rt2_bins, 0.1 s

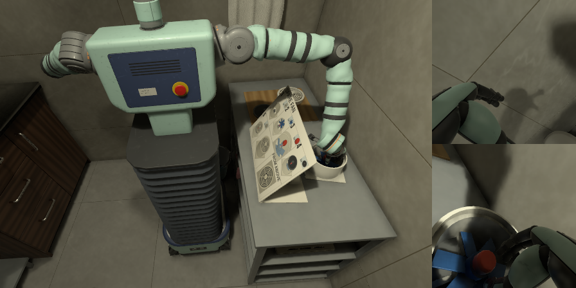R -122 -633 61, 0 1 -100, 30 -95 -1, 35, tips 12 15 105, 20 63 106, 6 62 106. L 413 177 270, 0 0 -100, -100 0 0, 81, tips 13 10 103, 18 -89 104, 3 -89 105. Base. Camera -646 -131 817, 67 -2 -74, -9 -100 -4

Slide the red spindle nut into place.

0 128 128 129 127 128 132 143 128 128 128 128 128 128 128 128 128 128 128 128 128 128 128 0 128 128 128 128 128 128 128 128 128 128 128 128
